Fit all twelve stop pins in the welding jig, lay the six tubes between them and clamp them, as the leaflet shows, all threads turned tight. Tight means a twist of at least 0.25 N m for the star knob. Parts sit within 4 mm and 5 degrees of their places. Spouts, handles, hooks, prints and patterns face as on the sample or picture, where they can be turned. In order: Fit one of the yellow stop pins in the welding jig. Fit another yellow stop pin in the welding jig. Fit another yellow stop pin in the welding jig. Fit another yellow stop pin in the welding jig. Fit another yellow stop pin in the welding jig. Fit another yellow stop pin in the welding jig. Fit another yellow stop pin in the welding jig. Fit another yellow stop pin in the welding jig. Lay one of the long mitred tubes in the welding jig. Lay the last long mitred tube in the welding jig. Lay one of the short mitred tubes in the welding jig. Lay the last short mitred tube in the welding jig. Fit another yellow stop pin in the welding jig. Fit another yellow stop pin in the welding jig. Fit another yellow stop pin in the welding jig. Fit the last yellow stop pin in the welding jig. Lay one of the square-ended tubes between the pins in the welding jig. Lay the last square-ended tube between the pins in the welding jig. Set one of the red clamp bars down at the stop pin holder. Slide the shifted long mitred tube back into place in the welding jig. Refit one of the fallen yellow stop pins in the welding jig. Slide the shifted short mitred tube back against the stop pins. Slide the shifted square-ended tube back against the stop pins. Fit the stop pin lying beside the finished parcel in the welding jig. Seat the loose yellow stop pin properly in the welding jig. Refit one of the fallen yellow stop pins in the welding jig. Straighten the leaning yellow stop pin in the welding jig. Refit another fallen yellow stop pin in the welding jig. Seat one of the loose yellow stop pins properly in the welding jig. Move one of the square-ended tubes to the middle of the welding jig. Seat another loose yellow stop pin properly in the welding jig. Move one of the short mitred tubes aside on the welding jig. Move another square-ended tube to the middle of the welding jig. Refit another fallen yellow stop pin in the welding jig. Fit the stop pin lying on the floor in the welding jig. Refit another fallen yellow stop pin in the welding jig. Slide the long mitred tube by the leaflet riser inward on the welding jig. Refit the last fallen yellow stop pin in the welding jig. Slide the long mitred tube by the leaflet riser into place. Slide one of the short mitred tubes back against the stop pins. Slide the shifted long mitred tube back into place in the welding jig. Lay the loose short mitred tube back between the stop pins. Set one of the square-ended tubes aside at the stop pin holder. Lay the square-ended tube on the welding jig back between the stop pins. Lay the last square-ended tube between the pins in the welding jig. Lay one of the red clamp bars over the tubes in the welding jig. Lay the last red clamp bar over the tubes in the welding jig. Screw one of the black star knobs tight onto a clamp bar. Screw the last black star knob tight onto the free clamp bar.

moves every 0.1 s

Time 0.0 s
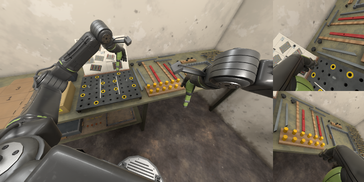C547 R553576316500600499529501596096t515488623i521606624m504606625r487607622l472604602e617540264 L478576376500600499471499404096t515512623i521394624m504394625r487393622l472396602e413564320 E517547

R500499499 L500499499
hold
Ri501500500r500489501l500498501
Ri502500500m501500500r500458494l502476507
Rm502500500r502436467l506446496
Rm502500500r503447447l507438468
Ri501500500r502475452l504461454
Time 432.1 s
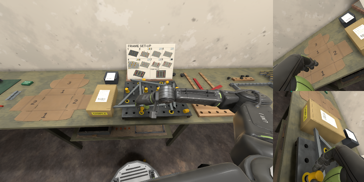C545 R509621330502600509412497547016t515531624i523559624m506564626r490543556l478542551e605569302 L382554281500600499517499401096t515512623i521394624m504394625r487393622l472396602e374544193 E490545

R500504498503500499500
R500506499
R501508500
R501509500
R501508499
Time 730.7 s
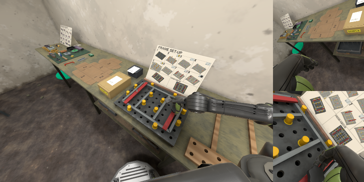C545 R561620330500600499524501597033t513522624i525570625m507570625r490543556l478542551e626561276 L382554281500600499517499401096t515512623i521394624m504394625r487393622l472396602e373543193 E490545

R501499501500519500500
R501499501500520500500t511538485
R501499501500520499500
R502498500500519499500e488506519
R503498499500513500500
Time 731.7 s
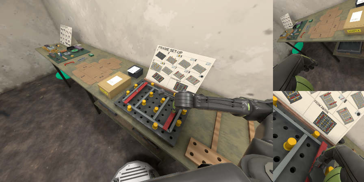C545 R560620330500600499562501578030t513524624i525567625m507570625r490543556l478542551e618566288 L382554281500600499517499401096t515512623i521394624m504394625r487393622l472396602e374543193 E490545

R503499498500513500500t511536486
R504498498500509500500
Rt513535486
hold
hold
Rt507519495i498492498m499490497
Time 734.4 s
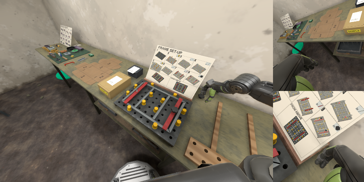C545 R611608347500600499518501598050t515514624i524580625m506580625r490540566l478539559e632550252 L382554281500600499517499401096t515512623i521394624m504394625r487393622l472396602e373543193 E490545

R537502543500483500500
R533505542501484499500
R529512539501486499500
R525520534500488499500
R519529525500491499500
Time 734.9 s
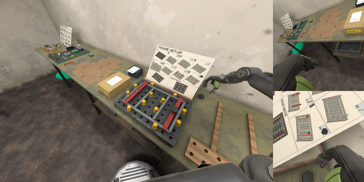C545 R629613368500600499491501600050t515514624i524580625m506580625r490540566l478539559e628557270 L382554281500600499517499401096t515512623i521394624m504394625r487393622l472396602e373543193 E490545

R512535517500494499500
R507534509500496499500
R502527504
R501517500
R499507499
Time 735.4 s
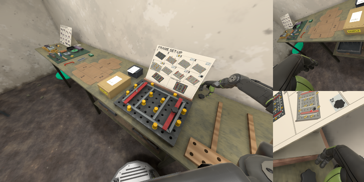C545 R633629373500600499485501599050t515514624i524580625m506580625r490540566l478539559e624563278 L382554281500600499517499401096t515512623i521394624m504394625r487393622l472396602e373543193 E490545

hold
hold
hold
hold
R500506499
R500513499
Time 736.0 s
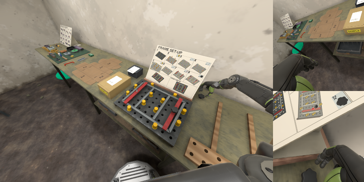C545 R633630372501600499485501599050t515514624i524580625m506580625r490540566l478539559e624563278 L382554281500600499517499401096t515512623i521394624m504394625r487393622l472396602e373543193 E490545

R499517500
R499516500
R499510500
hold
hold
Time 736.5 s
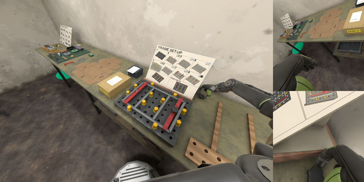C545 R633637373500600499485501599050t515514624i524580625m506580625r490540566l478539559e623566279 L382554281500600499517499401096t515512623i521394624m504394625r487393622l472396602e373543193 E490545

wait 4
R499498499
hold
hold
hold
R500499500t500512500i500488500m500488500
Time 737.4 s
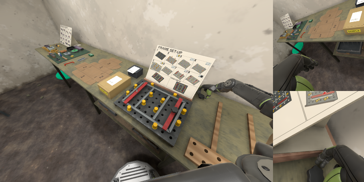C545 R632636372501600499485501599050t515514624i524579625m506579625r490540566l478539559e623566279 L382554281500600499517499401096t515512623i521394624m504394625r487393622l472396602e373543193 E490545

hold
Rt500511500i500489500m500489500
Rt501503499i499500500m500500499r500500499
Rt501510498i499498499m500498498r500500497l501501498
Rt502517496i499495498m500495497
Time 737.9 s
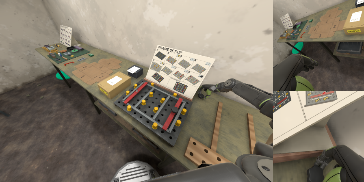C545 R632636372501600499485501599037t515521624i524573626m506572625r490540565l478539559e623566279 L382554281500600499517499401096t515512623i521394624m504394625r487393622l472396602e373543193 E490545

R500495499i499493498r500500497l501501497
R500487499t501517496i499490498m500491497r500500497
R500474500501500501500r500500497l500500498
R499463499m500491498r500500497l500500498
R496456496500499500500r500500497l500500498
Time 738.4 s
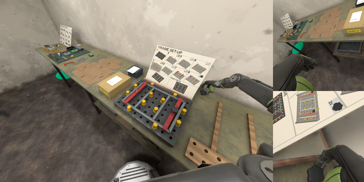C545 R632625372500600500485500599035t515522624i524572625m506572625r490540560l479540555e625563277 L382554281500600499517499401096t515512623i521394624m504394625r487393622l472396602e373543193 E490545

R494453492500498500500
R488456485500496500500r500501497l500501498
R482461476500493500500
R476472468499491500500
R471481463499489500500r499501499l500501498
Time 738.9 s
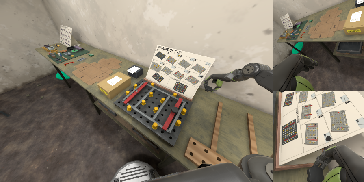C545 R623605361500600500474500596035t515522624i524572625m506571625r491541557l478541552e630555265 L382554281500600499517499401096t515512623i521394624m504394625r487393622l472396602e373543193 E490545

R465490461500487500500
R460496462500486501500e506491470
R455499469499484501500r500502499e504496481
R450500480499482501500e501501495
R446500491500482501500
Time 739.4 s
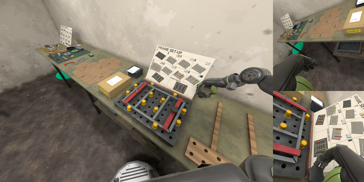C545 R603603346500600500450500587035t515522624i524572625m506571625r490543556l478542551e632551253 L382554281500600499517499401096t515512623i521394624m504394625r487393622l472396602e373543194 E490545

R444501498499481501500
R444500504499481500500
R445500509500482500500
R446500512500482501500
R446499514500482501500
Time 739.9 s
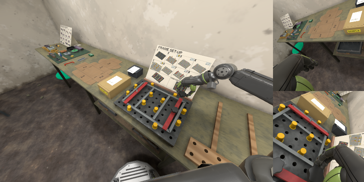C545 R574604348500600499424500565035t515522624i524572625m506571625r490543556l478542551e629555269 L382554281500600499517499401096t515512623i521394624m504394625r487393622l472396602e373543193 E490545

R447499516500483501500
R449499518500484500500e477508545
R449499519501484500500
R449499520501484500500
R449499520500483500500
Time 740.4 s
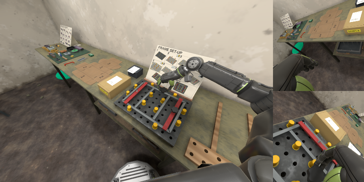C545 R543604359500600499407500536035t515522624i524572625m506571625r490543556l478542551e615561293 L382554281500600499517499401096t515512623i521394624m504394625r487393622l472396602e374543193 E490545

R449498520500483500500
R450499520500484501500
R450499520501484501500e452501536
R450499520501484500500e447499533
R450498519501483500500e442496530
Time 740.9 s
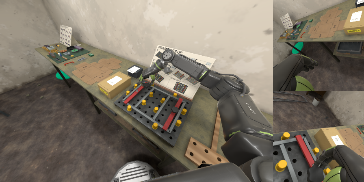C545 R516604370500600499400500505035t515522624i524572625m506571625r490543556l478542551e590563313 L382554281500600499517499401096t515512623i521394624m504394625r487393622l472396602e374543193 E490545

R454505517500485500500e442499523
R463515514501488500500
R476522509501492500500
R491522504
R500515501
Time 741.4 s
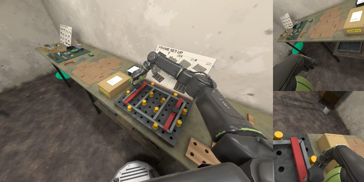C545 R502613376500600499401500489035t515522624i524572625m506571625r490543556l478542551e568565321 L383554281500600499517499401096t515512623i521394624m504394625r487393622l472396602e374543193 E490545

R502506499500500501500
hold
hold
Rt500516496
hold
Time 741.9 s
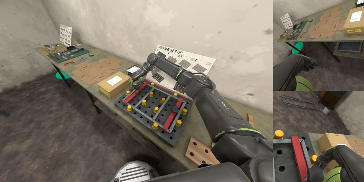C545 R502614376499600499401499489035t515522624i524572625m506571625r490543556l478542551e568566321 L382554281500600499517499401096t515512623i521394624m504394625r487393622l472396602e374543193 E490545

hold
R503498499
hold
hold
hold
R502503499
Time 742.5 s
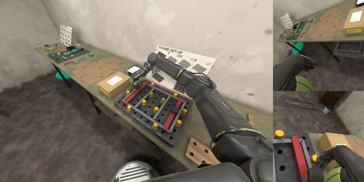C545 R502614376499600499401499489035t514522624i524572625m506571625r490543556l478542551e568566321 L383554281500600499517499401096t515512623i521394624m504394625r487393622l472396602e374543193 E490545

R503506500
R503507500
R501506499
R501507499
R501506499
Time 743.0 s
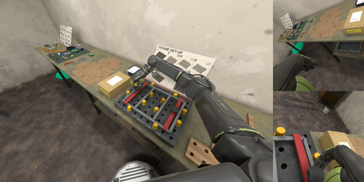C545 R503618376499600499401499489035t514522624i524572625m506571625r490543556l478542551e568568320 L383554281500600499517499401096t515512623i521394624m504394625r487393622l472396602e374543193 E490545

R501503499
hold
R501500499
hold
R501500499500503500500
R501500499500516500500
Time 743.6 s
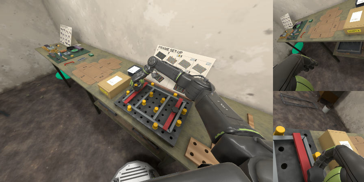C545 R503619376499600499400499491035t514522624i524571625m506571625r490543556l478542551e568569320 L383554281500600499517499401096t515512623i521394624m504394625r487393622l472396602e374543193 E490545

R502500499500530499500t502517496i499492498
R502500499500537500500e532495492
R502500499501539500500
R501500499501539500500
R501500499500539501500e512497496
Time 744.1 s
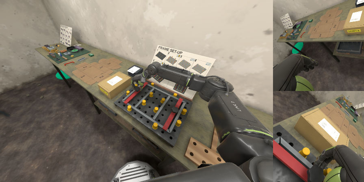C545 R503619376501600500418500557034t514522624i524571625m507571625r490543556l478542551e582566317 L382554281500600499517499401096t515512623i521394624m504394625r487393622l472396602e374543193 E490545

R501500499500538501500t503517497e503510497
R501500499500539500500e494521498
R501500499500539500500
R501499499500534500500
R501499499500519500500
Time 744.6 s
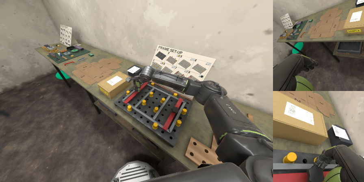C545 R503619376500600500468500595035t514522624i524571625m507571625r490543556l478542551e580572317 L382554281500600499517499401096t515512623i521394624m504394625r487393622l472396602e374543193 E490545

hold
hold
R501499502t503515497i499493499m499493498
R500499504t501506499i499497500m500497499
R498499504500500500500t499500500i500501500m500501500
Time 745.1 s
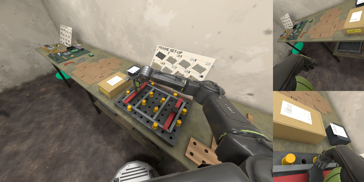C545 R502619376500600499470501595036t515519624i524570625m506570625r490543556l478542551e578572317 L382554281500600499517499401096t515512623i521394624m504394625r487393622l472396602e374543193 E490545

R495499505t499498500i500504500m501504500
R490499507t500498500i500506500m500506500
R486500508t502498499i500507500m500508500r500498503l500499503
R485500511r500497504
R487500515t504506500r500498506l501498506
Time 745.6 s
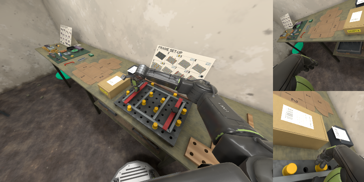C545 R496619380500600499470501595057t515507624i524578625m506579625r490541559l478541553e572572319 L382554281500600499517499401096t515512623i521394624m504394625r487393622l472396602e374543193 E490545

R494499518t502509500r500499503l500499503
R502499519t500511500r500500502
R510500518t498511500r500500502l500500502
R516500515t495509500
R521499508t492505500r500500502
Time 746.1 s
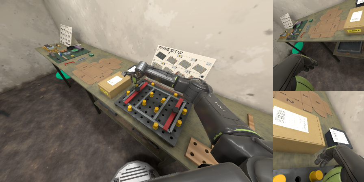C545 R498619388500600499470501596042t522522624i524579625m506579625r490540563l478540557e568571320 L383554281501600499517499401096t515512623i521394624m504394625r487393622l472396602e374543193 E490545

R523500501t490500500r500500502l501500502
R521501492t490495500r500500502
R516501485t492491500r500500502
R508500481t496488500
R500500480t499488501l500499501
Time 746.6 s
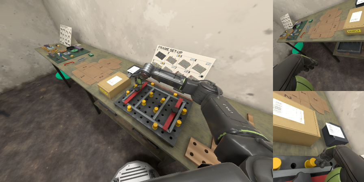C545 R505619384500600500470500596043t509521623i524579625m506579625r490540566l479540559e576572317 L383554280500600499517499401096t515512623i521394624m504394625r487393622l472396602e374543192 E490545

R493500482t502489501
R488499486t504491501
R483499492t506495501
R481499499t508498501
R483499506t508502500
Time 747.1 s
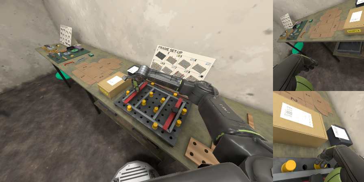C545 R499619379501600499470501595058t510506624i524579625m506579625r490540566l479539560e573574318 L382554281500600499517499401096t515512623i521394624m504394625r487393622l472396602e374543193 E490545

R487499512t508505500
R494499516t505508500
R501498518t502510500
R509498517t499511500
R516499514t495511500
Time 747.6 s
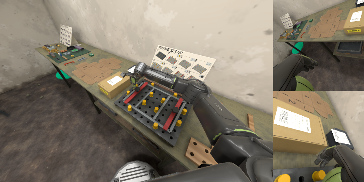C545 R496619387500600499470501595050t524514624i524579625m506579625r490540566l479539560e567573320 L383554281501600499517499401096t515512623i521394624m504394625r487393622l472396602e374543193 E490545

R522500509t493508500
R524500501t491503500e517497497
R522501492t489497500
R517501485t490491501
R509502481t492488501
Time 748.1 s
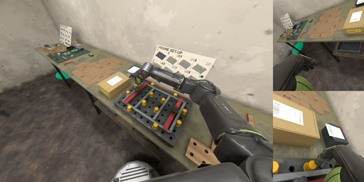C545 R505619385500600500471500596040t511524623i524579625m506579625r490540566l479539560e575572318 L383554280500600499517499401096t515512623i521394624m504394625r487393622l472396602e374543192 E490545

R501501479t497486501
R493501481t501488501
R488500485t504490501
R483500491t506493500
R482500498t508497500
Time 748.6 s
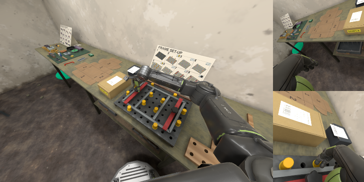C545 R500620379500600499470501595057t509507624i524579625m506579625r490540566l479539560e575574318 L382554281500600499517499401096t515512623i521394624m504394625r487393622l472396602e374543193 E490545

R483500505t508501500
R487499511t507505501
R494499516t505509501
R501498518t503511501
R510499517t499512500
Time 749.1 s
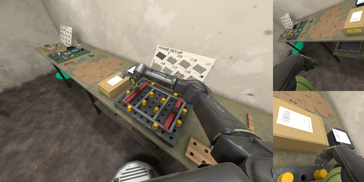C545 R495620386500600499470501595055t522509625i524579625m506579625r490540566l479539560e567573320 L383555281501600499517499401096t515512623i521394624m504394625r487393622l472396602e374543193 E490545

R516499514t496512499
R522500508t493509499
R524501501t491503500e518497497
R522502492t489497500
R518501485t490492501
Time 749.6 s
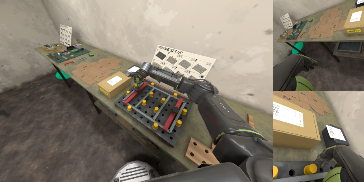C545 R504620387500600500470500596038t515526623i524579625m506579625r490540566l479539560e573572318 L383554281500600499517499401096t515512623i521394624m504394625r487393622l472396602e374543192 E490545

R509501480t493488501
R501501479t497487501
R493501481t501488501
R488501485t504490501
R483500491t506493501
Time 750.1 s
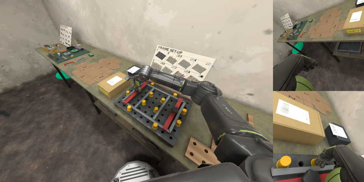C545 R502620379500600500470500595053t507511624i524579625m506579625r490540566l479539560e576573317 L382554281500600499517499401096t515512623i521394624m504394625r487393622l472396602e374543193 E490545

R482500497t508497501
R484499505t509501500
R487499511t508505500
R494499516t506509500
R501499518t503511500
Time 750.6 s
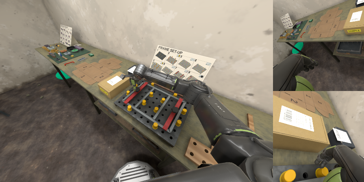C545 R495620384500600499470501595058t521506624i524579625m506579625r490540566l479539560e568574319 L383554281501600499517499401096t515512623i521394624m504394625r487393622l472396602e374543193 E490545

R509499517t499512500
R516499514t495511500
R522500507t493508500
R524501500t491503500
R521501492t489497500
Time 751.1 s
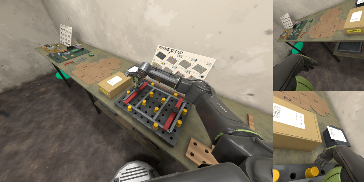C545 R501620388500600500470500596039t521525623i524579625m506579625r490540566l479539560e571573319 L383554281501600499517499401096t515512623i521394624m504394625r487393622l472396602e374543193 E490545

R517501485t490492500e520499495
R510501480t493488501
R501501479t497487501
R493501481t501488501
R489500484t504490501
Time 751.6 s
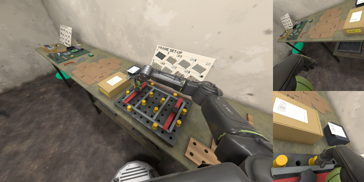C545 R503620380500600500470500595050t506514624i524579625m506579625r490540566l479539560e577573317 L382554281500600499517499401096t515512623i521394624m504394625r487393622l472396602e374543192 E490545

R491500490t507493501
R495500495t510497501
Rt505502500
Rt502505500
Rt500505500
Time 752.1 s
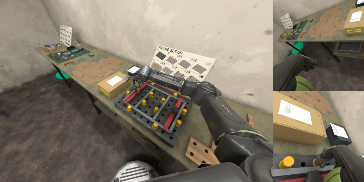C545 R502621379500600499470501595054t515510624i524579625m506579625r490540566l479539560e576574317 L383554281500600499517499401096t515512623i521394624m504394625r487393622l472396602e374543193 E490545

Rt500505500
R502499496500496500500t500501500i500488500m500488500
R503499492500489500500t499500500
R504499491500480500500t500499500i499488500m500488500
R503499495500471500500t500507500i499500500m500500499l500500499
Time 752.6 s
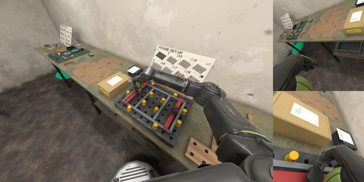C545 R503620376501600500451501587044t515511625i524570626m506570626r490540566l479539560e580574316 L383554281501600499517499401096t515512623i521394624m504394625r487393622l472396602e374543193 E490545

R502499497500467500500t501520497i499495498m500495497r500500498l500501498
R501499497499465501500t502533493i498487496m499489495r500500497l501500497
R500499497499473501500t503536488i498481494m499485494r500500497l501501497
R500498497500486501500t503532489i498480494m499485494r500500497
R500498497500502500500t504534488i498477493m499482493r500500497l501500497
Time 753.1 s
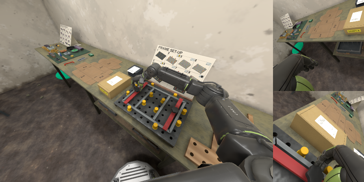C545 R503620376500600500419500559033t514523624i523572625m506569624r490540562l479540556e581573315 L382554280500600499517499401096t515512623i521394624m504394625r487393622l472396602e374543192 E490545

R500499498500516500500r500500497l500500498e501496501
R501499498500527500500m500481493r500500497l500500498
R501499498500535500500i499478494r500501497l500500498
R501499498500537500500
R501499498500533500500t508534488r500501498l500501498
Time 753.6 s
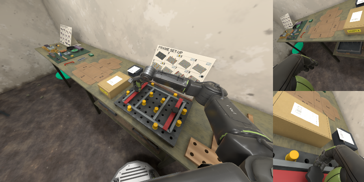C545 R503620376500600499460501592032t511522624i525570625m508569625r490541558l479539553e580573316 L382554281500600499517499401096t515512623i521394624m504394625r487393622l472396602e374543192 E490545

R501499498500528500500
R501499498500524500500t511534488i496480494r499501498
R501499498500520500500
R501499498500517500500t513535488m497480492l500501499
R501499498500513500500
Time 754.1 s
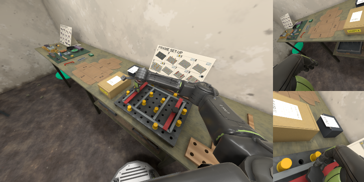C545 R503620376500600500493500600032t510523624i524569625m508569625r490542556l478541552e574574317 L383554281500600499517499401096t515512623i521394624m504394625r487393622l472396602e374543192 E490545

hold
Rt514535487r500501499
hold
Rt515535487
Rt508518496i498489498m499489497
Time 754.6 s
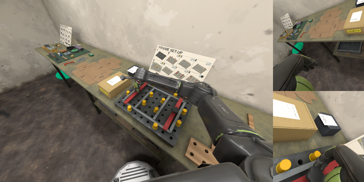C545 R503620376500600500498500600032t511522624i524570626m506569625r490543556l478542551e573575318 L383554281500600499517499401096t515512623i521394624m504394625r487393622l472396602e374543192 E490545

Rt499500500i500499500m500499500r500499500
Rt499498500i500502500m500502500
Rt500496500i500504500m500504500
Rt502490500i500510500m500510500r500499502l500499501
R501499499t504487500i499515499m500516499r500499504l501497503
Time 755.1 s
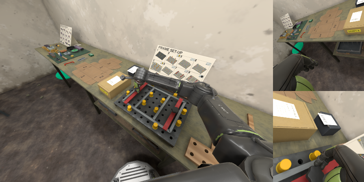C545 R503620376500600499499501600047t511515624i524577626m506577626r490541557l478541551e573575318 L383554281500600499517499401096t515512623i521394624m504394625r487393622l472396602e374543193 E490545

Rt504491500i500510499m500511499r500499507l501498505
Rm500505500
Rm500499500l500500502
Rt501500500r500500502l500500502
R501495499m500499500r500500502e501495501
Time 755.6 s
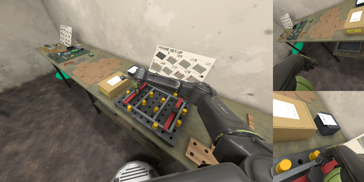C545 R502620376500600499499501600061t514509624i524585625m506585625r490540563l478539557e573575318 L383554281500600499517499401096t515512623i521394624m504394625r487393622l472396602e374543193 E490545

R501489499r500500502e500492502
R501478499r500500502l501500502e500489503
R501467499r500500502e499485504
R501459497e500481504
R501456493500498500500l500500501
